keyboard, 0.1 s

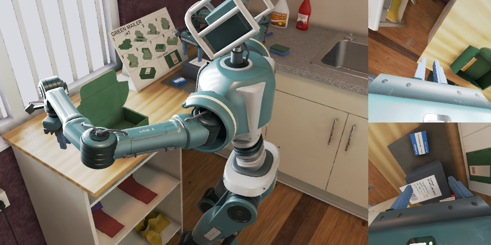R 33 811 1674, 0 100 -1, -68 0 74, 91. L -395 772 959, 0 100 0, 28 0 96, 18. Base. Camera 1832, -1 59 81, 100 1 0

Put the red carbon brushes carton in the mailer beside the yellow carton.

R> d13 w26 e1
